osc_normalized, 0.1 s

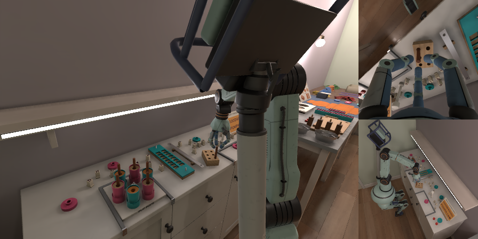R 321 -172 118, 0 -1 -100, 93 37 0, 25, tips 0 -20 147, 19 11 147, -17 10 147. Base. Camera -148 510 573, 70 -61 -38, -64 -76 5

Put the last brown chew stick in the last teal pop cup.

[-0.001, -0.001, -0.026, 0.000, 0.000, 0.000, 0.80, 0.000, 0.009, 0.000, -0.007, -0.004, -0.001, 0.008, -0.004, 0.000, 0.000, 0.000, 0.000]
